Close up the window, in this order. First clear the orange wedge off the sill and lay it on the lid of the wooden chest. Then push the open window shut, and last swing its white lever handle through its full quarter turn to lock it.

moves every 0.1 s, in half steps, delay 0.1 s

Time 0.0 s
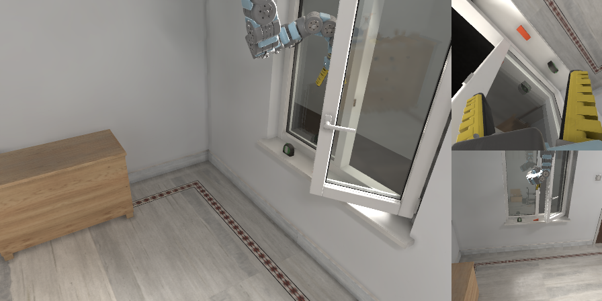C529 R627635659505599511400505494092e570580664

hold
B500504501
B500514504
B500528507
B500541510
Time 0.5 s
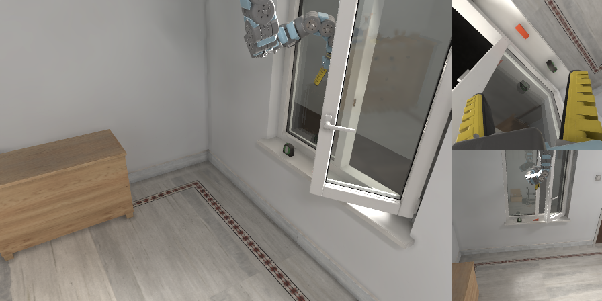C529 R623635666504599511400505493092e566580670

B501551513
B501557515
B501560515
B503559515
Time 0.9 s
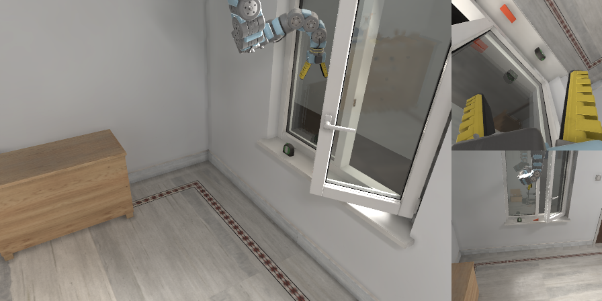C529 R607635692504599512401505488092e550580693

B504555514
B503548512
B502538510
B502526507
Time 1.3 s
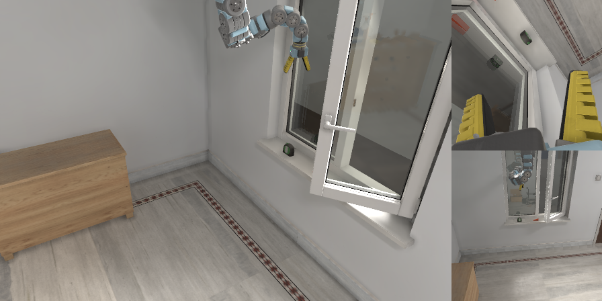C529 R593635715503599512401505485092e535580714

B502512503
hold
hold
hold
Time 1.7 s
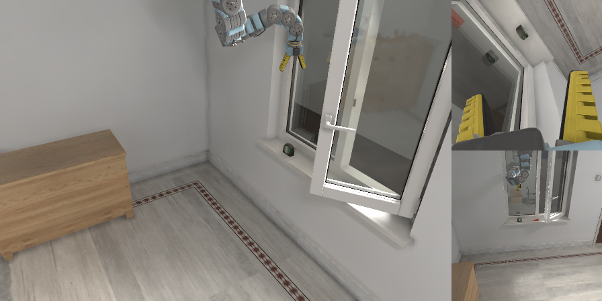C529 R591635718503599512401505484092e534580717

hold
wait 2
R500506500
R500514500e500514500
R500524500e500526502
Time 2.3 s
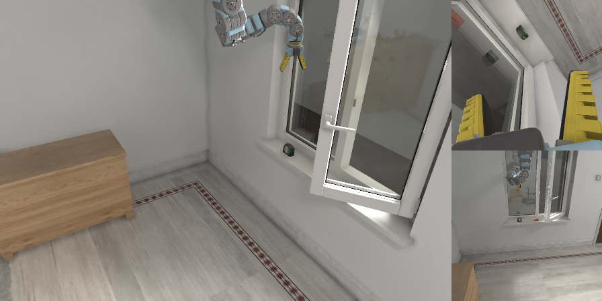C529 R591636718503599512401505484092e534581717

R500532500e500534502
R500538500e500540500
R500546500e500544498
R500552500e497546496
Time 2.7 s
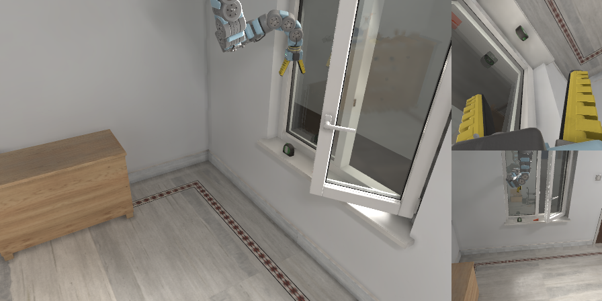C529 R591644718503599512401505484092e534590717

R500546500e498542498
R500540498e498540500
R500542500e500542500
R500544500e500542500
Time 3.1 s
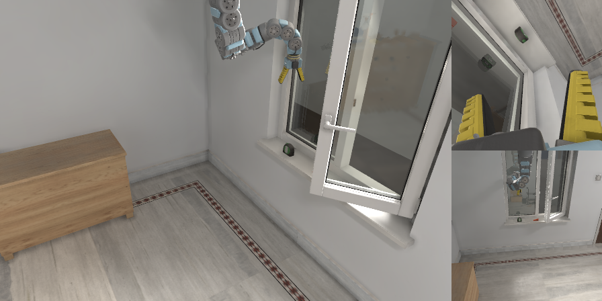C529 R591654718503599512401505484092e533599717

R500542500e500542500
R500538500e500542500
R500540500e498542500
R500544500e498542500
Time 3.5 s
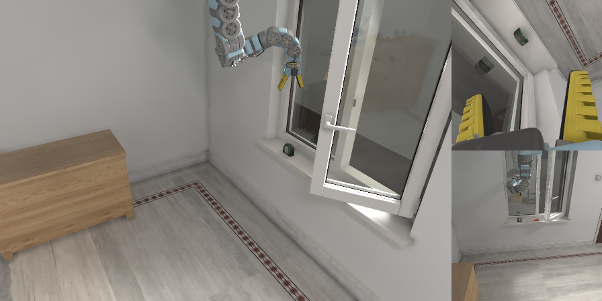C529 R591664718503599512401505484092e533609717

R498544498e500544500
R500544500e500544500
R500544500e500544500
R500544500e500544500
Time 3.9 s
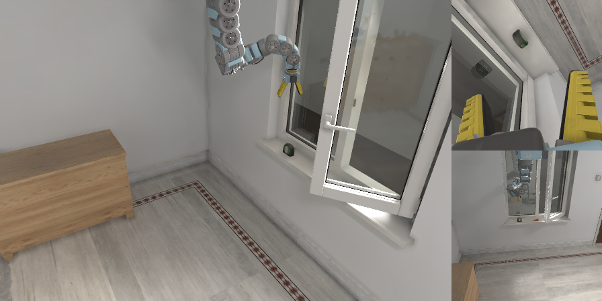C529 R591674718503599512401505484092e533619717

R500542500e500544500
R500542500e500542500
R500540500e500540500
R500538500e500540500
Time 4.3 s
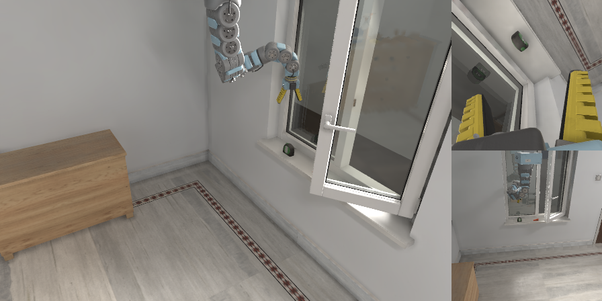C529 R591683718503599512401505484092e533628717

R500540500e500540500
R500542500e500540500
R500542500e500540500
R500540500e500540500
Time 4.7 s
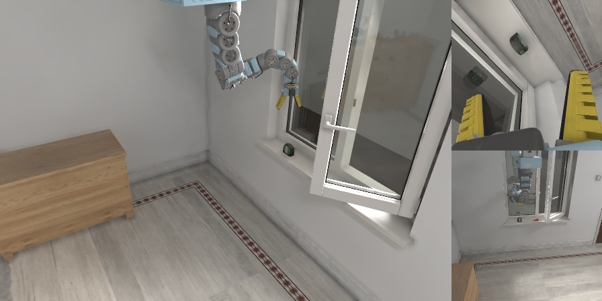C529 R591692718503599512401505484092e533637717

R500538500e500540500
R500536500e500538502
R500530500e501536504
R500520500e500526502
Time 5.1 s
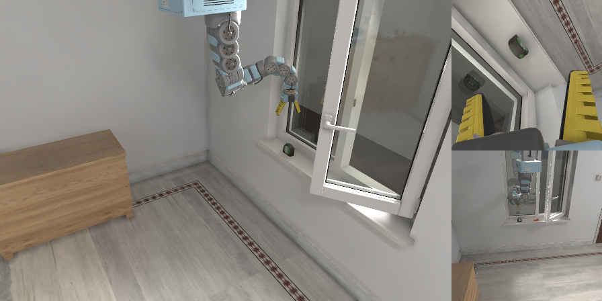C529 R591701718503599512401505484092e533646717

R500510500
hold
hold
hold
